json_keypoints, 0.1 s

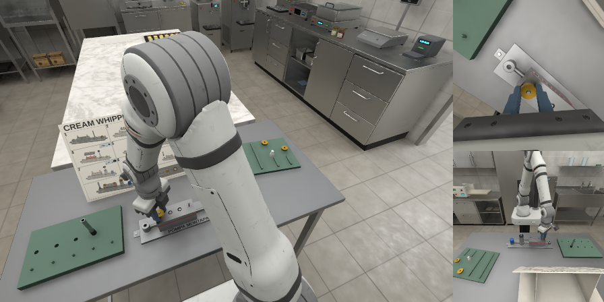R 437 182 78, 0 0 -100, 72 -69 0, 27. Base. Camera 1 119 715, 68 -27 -68, -37 -93 0
{"arm": {"points": [436.5, 181.9, 198.4, 420.0, 197.9, 78.3, 453.9, 165.2, 78.5]}, "base": [0.0, 0.0, 0.000]}

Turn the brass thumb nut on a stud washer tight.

{"arm": {"points": [436.7, 182.0, 198.2, 416.6, 201.7, 78.1, 457.6, 161.6, 78.3]}}
